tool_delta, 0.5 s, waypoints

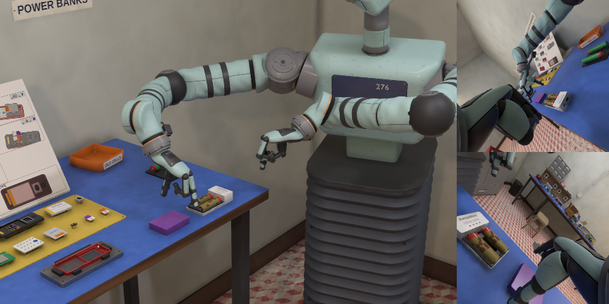R -116 657 1336, 0 100 0, 77 0 -64, 60, tips 12 -10 103, 13 88 104, 5 36 64. L 75 622 1434, -38 91 -17, 83 42 38, 0, tips 18 -37 67, 15 -38 104, 5 -36 62. Base. Camera 1529, 0 38 93, 100 1 0

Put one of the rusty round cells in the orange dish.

R542495505488500500473t500514495i499484490m501500499 L500500500501499499500t500499500i500499501m500500500 B500500500
